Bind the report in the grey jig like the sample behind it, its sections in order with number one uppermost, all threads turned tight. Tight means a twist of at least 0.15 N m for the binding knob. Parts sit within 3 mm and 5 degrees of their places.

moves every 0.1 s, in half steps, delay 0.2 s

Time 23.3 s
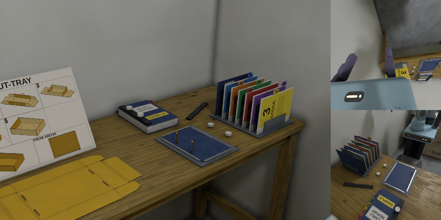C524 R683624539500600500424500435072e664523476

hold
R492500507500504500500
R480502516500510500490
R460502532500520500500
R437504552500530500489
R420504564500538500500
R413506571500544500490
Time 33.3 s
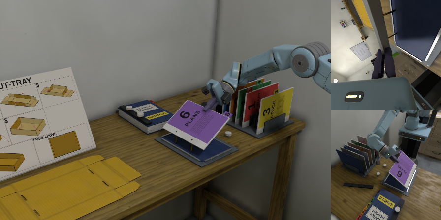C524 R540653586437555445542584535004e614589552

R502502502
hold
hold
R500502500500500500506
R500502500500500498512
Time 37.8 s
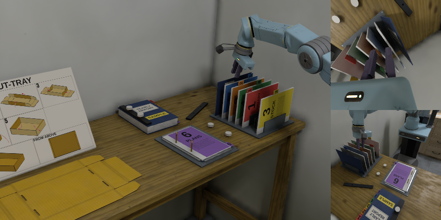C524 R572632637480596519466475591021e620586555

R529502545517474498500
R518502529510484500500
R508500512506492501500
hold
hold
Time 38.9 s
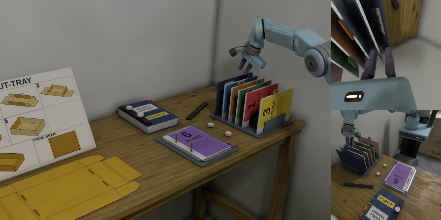C524 R582634653473591531440459569021e629591563

R503536497
R500536502
R497536505
R494532507
R495522505500500498500
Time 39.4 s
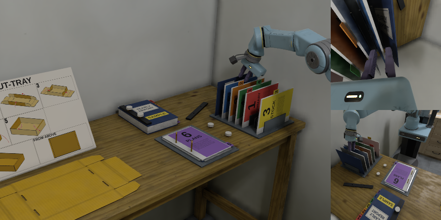C524 R582641652473591530440460569021e628589562

R500516502500500498479
R500506498500500500500
hold
R500502500
hold
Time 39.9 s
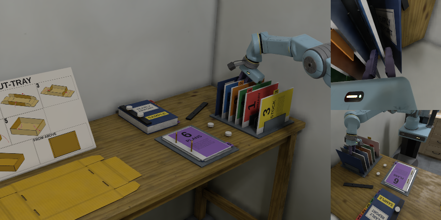C524 R582648653474592530440460569019e628593563

hold
R499500504
R500490502
R500478502
R500462502
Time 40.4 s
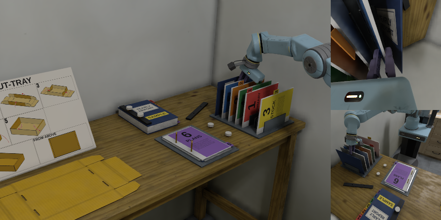C524 R582648652475592529440461570012e628593563

R497456503
R497460503
R500470502
R503480497500500500500
R508488492497500497500
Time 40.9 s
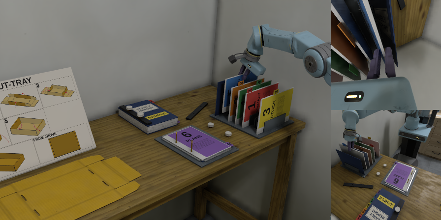C524 R582640652475592529440461570011e628592563

R516492481492500492500
R523490472488500489500
R521480468488500491500
R508472465487498495500
R469470444482494508500
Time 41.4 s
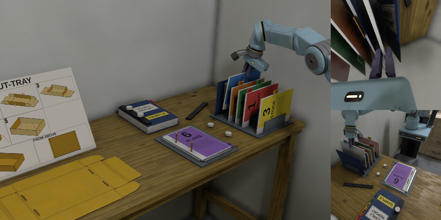C524 R586637648480595523438470572007e628589561

R428470420479492522500
R407472410475490527500
R405474409475490527500
R407476410474492527500
R411474413474496527500
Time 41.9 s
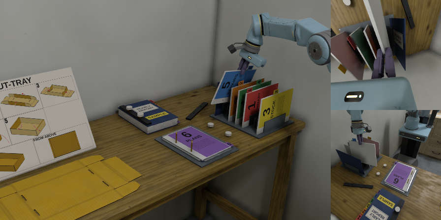C524 R574629631469595505437476573004e627579556

R426486426471504520500
R444496438467512511500
R461510452461522500500
R477518464459530491500
R484522470457536488500
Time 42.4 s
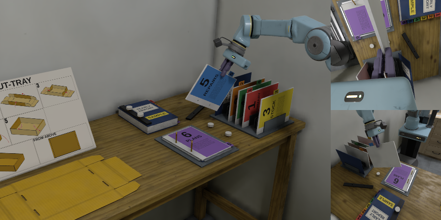C524 R554625611452586484441482578005e622576551

R486522470456538486500
R488524473456536484500
R486526472456536486500
R488522473458536487500
R488522471456536486500
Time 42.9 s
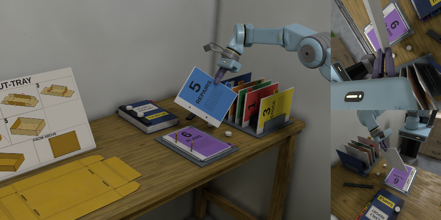C524 R548631601452580464472525593004e618582552

R486522472456536486500
R486522472456536486500
R486520472458536485500
R485522474458536485500
R483522474458536487500
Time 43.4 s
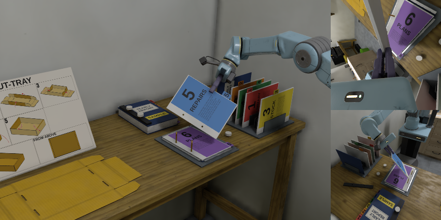C524 R544637593447569451508562578004e616585551

R485524474458534487500
R488526479465528490500
R493530486477520493500
R495530493489510495500
R498522498
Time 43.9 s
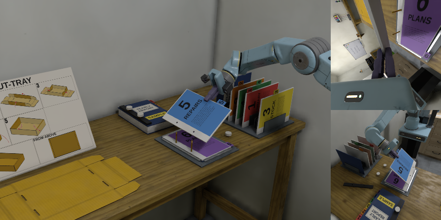C524 R540644586438556445538583542004e613586550

R500512500
R500502500500500502500
R500500500
hold
hold
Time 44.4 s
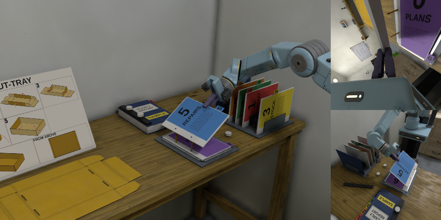C524 R539649585437555445541584536004e612588550

R500504500
R500508502498502500500
R501512504
R503512505
R503512503
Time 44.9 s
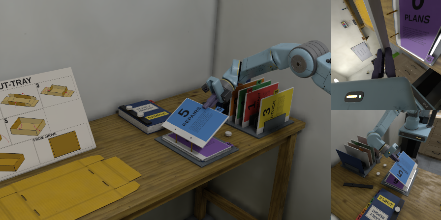C524 R539650586436554445541584535004e612588550

R503510503
R503506503
R503504503
hold
hold
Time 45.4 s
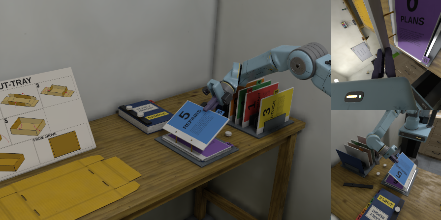C524 R540653586436554445541584535004e612590551

R502500500500500498500
hold
R500500500500500500506
hold
R500500500500500500512
hold
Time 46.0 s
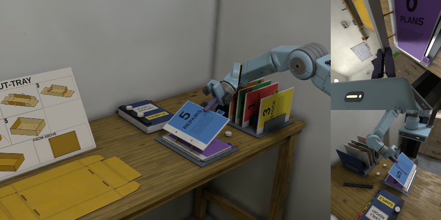C524 R541653587436554445542584535005e612590551

R498502500502498498511
R500508502505498495500
R503516503508500490500
R505522505513500487500
R507526506514500485504
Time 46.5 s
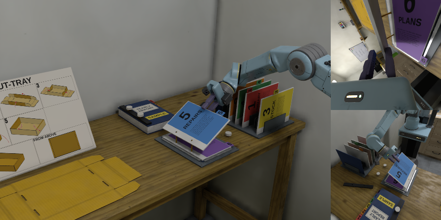C524 R541654587438557446544582537023e612591551

R507528506514500485500
R507530506514500485500
R507530506514500485500
R507532506511500486505
R505532505511500486500
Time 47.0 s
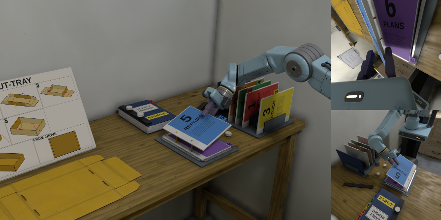C524 R543662589447572455554569547027e608591548

R503532505511500488500
R502530502511500488500
R502530500511500488504
R502528500508500490500
R503528503508500492500
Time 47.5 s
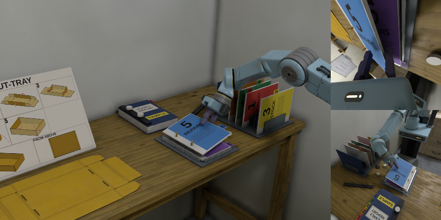C524 R544670590456581462561558553032e604593545

R503524503506500493500
R505520503505500495500
R507514506503500497500
R510506510503500497500
R513492513503500497500
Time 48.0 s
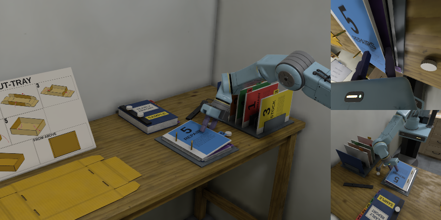C524 R545677590463587468566549557036e601596544

R516476512505500495500
R517450514510494490500
R519428516515486487497
R527420526518470492500
R537420535519454496493
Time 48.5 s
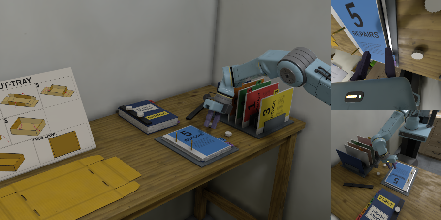C524 R549672594468590471567543560036e602593543

R542420542517446498500
R542420540517444498495
R542424542519444498500
R543430544519444498497
R548442550517444498500
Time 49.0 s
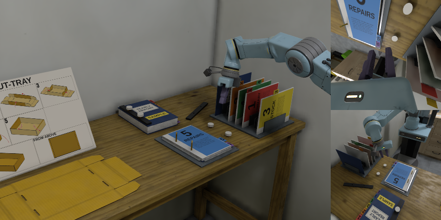C524 R558650603482596477537528589024e608585545

R552456553517444498500
R557472556519444498500
R560484561519444498500
R567496566517444498500
R567506568517446498500
